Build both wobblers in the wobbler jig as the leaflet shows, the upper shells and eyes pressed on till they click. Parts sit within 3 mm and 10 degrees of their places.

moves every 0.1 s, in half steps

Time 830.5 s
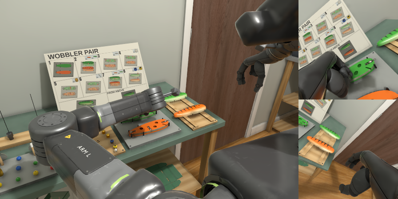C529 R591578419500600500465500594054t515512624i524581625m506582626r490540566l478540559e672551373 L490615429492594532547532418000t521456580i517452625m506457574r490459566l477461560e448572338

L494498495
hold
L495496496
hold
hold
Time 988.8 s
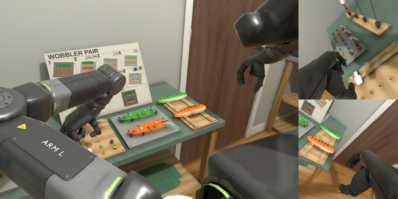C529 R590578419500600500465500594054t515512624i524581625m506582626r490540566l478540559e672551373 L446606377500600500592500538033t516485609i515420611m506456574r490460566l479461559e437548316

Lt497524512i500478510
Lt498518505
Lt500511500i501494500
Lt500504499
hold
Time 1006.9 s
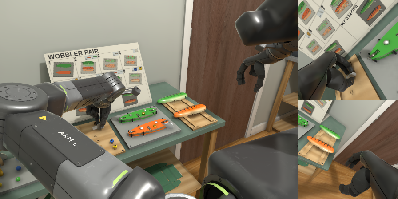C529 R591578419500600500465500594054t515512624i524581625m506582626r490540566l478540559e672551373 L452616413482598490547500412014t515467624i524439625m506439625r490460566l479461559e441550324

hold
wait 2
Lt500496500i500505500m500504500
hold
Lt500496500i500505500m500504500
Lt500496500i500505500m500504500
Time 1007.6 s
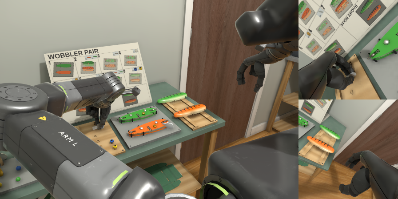C529 R591578419500600500465500594054t515512624i524581625m506582626r490540566l478540559e672551373 L452616413482598490547500412005t515463624i524444625m506443625r490460566l479461559e441550324

Lt500496500i500505500m500504500
Lt500496500i500505500m500504500
Lt500501500i500503500m500505500
L501498498t500496499i499502499m500501499r500500499
Lt501493497i499503498r500500497l500500498
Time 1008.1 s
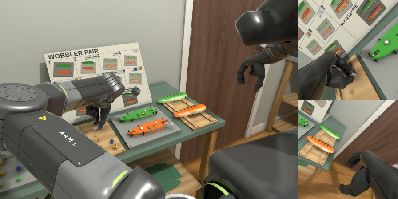C529 R591578419500600500465500594054t515512624i524581625m506582626r490540566l478540559e672551373 L452616413482598490547500412001t515463625i524448626m506447625r490460566l479461559e441550324

Li499502499
Lt501492498i499503499m500503499r500500497l501500497
Lt500494499i499504499r500500497
Ll501499498
hold
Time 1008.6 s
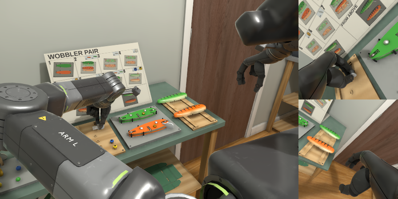C529 R591578419500600500465500594054t515512624i524581625m506582626r490540566l478540559e672551373 L452616413482598490547500412000t515461625i524448626m506446625r490460562l479460556e441550324

Lt501494498r500499498l500499498
L499496497
L499484497
L501470498500502500500r500499499l500500499e503482497
L510454502497510497500
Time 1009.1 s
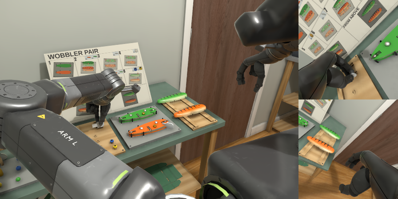C529 R590578419500600500465500594054t515512624i524581625m506582626r490540566l478540559e672551373 L452612413482598490545499411000t515461624i524448626m506446625r490459560l479460554e441548324

L525448507496520494500
L549454518494528493500
L570470526491534491500
L582484532491536491500e529496538
L587494532491536491500e533502544
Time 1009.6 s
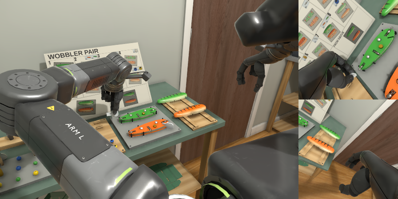C529 R591578419500600500465500594054t515512624i524581625m506582626r490540566l478540559e672551373 L468604419486598488519491402000t515461624i524448626m506446625r490458559l478460554e445545328

L587496532491536491500e537506548
L585500531488536492500e543508551
L585498531490534493500
L585500531490534493500
L585500531489536495500
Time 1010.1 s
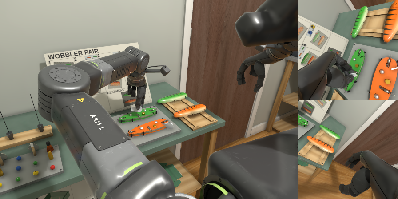C529 R591578419500600500465500594054t515512624i524581625m506582626r490540566l478540559e672551373 L489604427487598482490481402000t515461624i524448626m506446625r490458559l478460553e456547341

L585500531488536497500
L581508529490534498500
L571518527491530496500
L543526516493522497500e547522531
L520528505496514498500
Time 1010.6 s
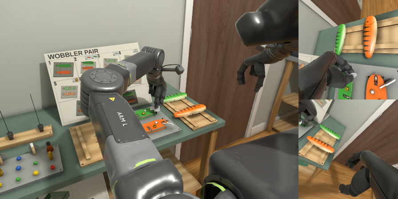C529 R591578419500600500465500594054t515512624i524581625m506582626r490540566l478540559e672551373 L508608434484596477463472411000t515461624i524448626m506446625r490458559l478460553e472554353

L503516499
L499506497500502500500
hold
hold
L499496497
hold
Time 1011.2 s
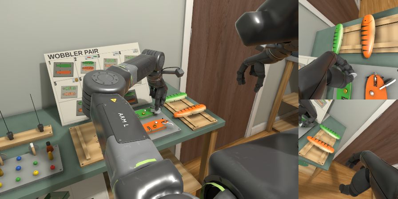C529 R591578419500600500465500594054t515512624i524581625m506582626r490540566l478540559e672551373 L508610434483596477460472413000t515461624i524448626m506446625r490458559l478460553e473555354

hold
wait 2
L498502499504498502500
L498506499507496503500
L498504499505496503500
L498502499
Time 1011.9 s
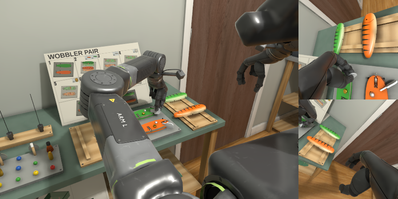C529 R591578419500600500465500594054t515512624i524581625m506582626r490540566l478540559e672551373 L508611435483596479462474411000t515461624i524448626m506446625r490458559l478460553e472555354

L500500500
L502502501
L502500501
L500500500
L500500500
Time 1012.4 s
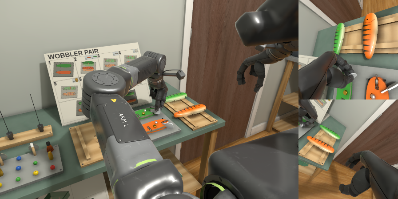C529 R591578419500600500465500594054t515512624i524581625m506582626r490540566l478540559e672551373 L508612436482596479462474411000t515461624i524448626m506446625r490458559l478460553e473555354

L500500500
L500498500505498498500
L498498499511498496500
L496498494516498494500
L495498491523496493500
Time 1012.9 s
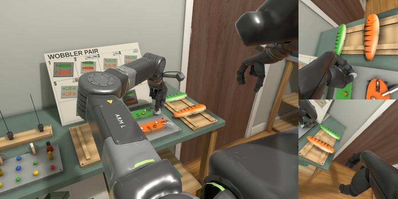C529 R591578419500600500465500594054t515512624i524581625m506582626r490540566l478540559e672551373 L509612436485598485463481409000t515461624i524447626m506446625r490458559l478460553e469555352

L497500488530496496500
L499502484532498502500
L502506486526500506500
L502506490516500508500e493488492
L500504496507498508500e503490499
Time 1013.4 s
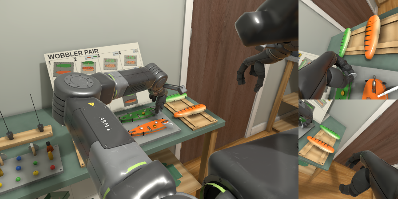C529 R591578419500600500465500594054t515512624i524581625m506582626r490540566l478540559e672551373 L508614434484598507464501407000t515461624i524447626m506446625r490458559l478460553e460553346

L497502497504498506500
hold
hold
hold
L498498499
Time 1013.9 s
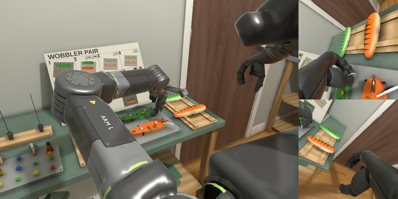C529 R591578419500600500465500594054t515512624i524581625m506582626r490540566l478540559e672551373 L508614434480598509465502406000t515461624i524447626m506446625r490458559l478460553e461552346

hold
hold
hold
hold
hold
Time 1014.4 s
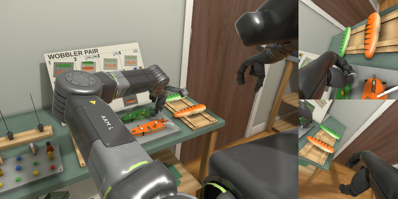C529 R591578419500600500465500594054t515512624i524581625m506582626r490540566l478540559e672551373 L508614434480598509465502406000t515461624i524447626m506446625r490458559l478460553e461552346

hold
hold
hold
hold
hold
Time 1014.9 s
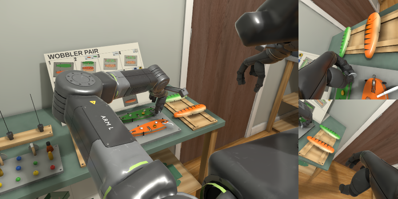C529 R591578419500600500465500594054t515512624i524581625m506582626r490540566l478540559e672551373 L508614434480598509465502406000t515461624i524447626m506446625r490458559l478460553e461552346

Lt501495498i500502499
Lt501498500i500501500m500501500
Lt500501500i500499500m500499500
Lt500501500
Lt500502500i500498500m500498500
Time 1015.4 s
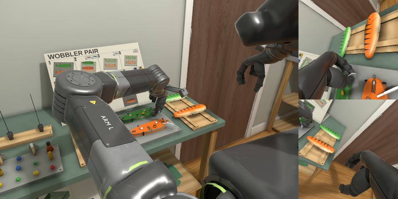C529 R591578419500600500465500594054t515512624i524581625m506582626r490540566l478540559e672551373 L508614434480598509465502406002t515463625i524446626m506446625r490458559l478460553e461552346

Lt500502500i500497500m500497500
Lt500505500i500494500m500494500r500500501l500500501
Lt500503500i500494500m500495500r500500502l500500502
Lm500495500r500500503l500500503
Lr500500503l500500503
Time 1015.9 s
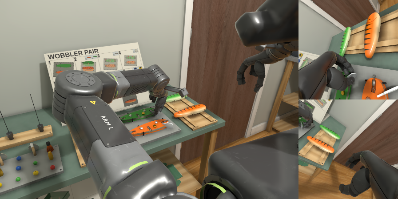C529 R591578419500600500465500594054t515512624i524581625m506582626r490540566l478540559e672551373 L508614434480598509465502406012t515467625i524440626m506440625r490458562l478460556e461552346

L499498497
Lm500498501r500500502l500500502
Lm500498501r500500502
hold
Lr500501501
Lr500501501l501501501
R493502501 L499490497m500498502
R481510507 L496472494501498498500
R463520518500498500500 L487452485501494498500m500500501
